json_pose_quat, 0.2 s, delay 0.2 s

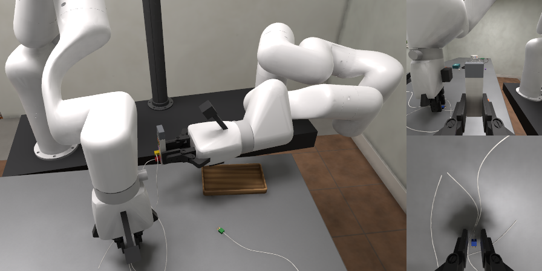R 494 -132 827, -2 0 -100, 12 -99 0, 21. L 358 -20 919, 9 -100 0, -100 -9 0, 24. Camera 931 -78 1420, -76 17 -62, 22 98 0
{"right": {"position": [0.494, -0.132, 0.827], "rotation": [0.001, 0.998, 0.062, -0.011], "gripper": 0.021}, "left": {"position": [0.358, -0.020, 0.919], "rotation": [0.478, 0.522, -0.476, 0.522], "gripper": 0.024}}

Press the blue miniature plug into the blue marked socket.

{"right": {"gripper": 0.011}, "left": {"gripper": 0.000}}
